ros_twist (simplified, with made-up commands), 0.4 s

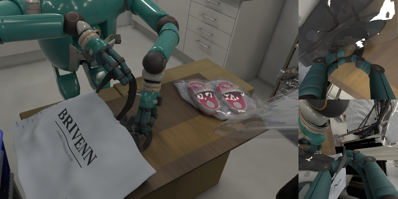R 663 -91 239, 86 28 -42, 46 -12 88, 0, tips 0 0 144, 12 1 145, -12 -1 146. L 682 -20 21, 22 -21 -95, -40 87 -29, 12, tips 0 15 145, 12 -15 147, -12 -14 147. Camera 1187 -364 618, -66 45 -60, 53 85 6

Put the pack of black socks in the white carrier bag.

right_twist: {linear: {x: -0.001, y: 0.000, z: 0.000}, angular: {x: 0.00, y: 0.00, z: 0.00}}
right_gripper: {position: 0.000}
right_thumb: {thumb_x: 0.000, thumb_y: 0.000, thumb_z: 0.000}
right_index: {index_x: 0.000, index_y: 0.000, index_z: 0.000}
right_middle: {middle_x: 0.000, middle_y: 0.000, middle_z: 0.000}
left_twist: {linear: {x: -0.001, y: -0.001, z: -0.005}, angular: {x: 0.00, y: 0.00, z: 0.00}}
left_gripper: {position: 0.018}
left_thumb: {thumb_x: 0.000, thumb_y: 0.013, thumb_z: 0.005}
left_index: {index_x: 0.000, index_y: 0.005, index_z: 0.000}
left_middle: {middle_x: 0.000, middle_y: 0.000, middle_z: 0.000}
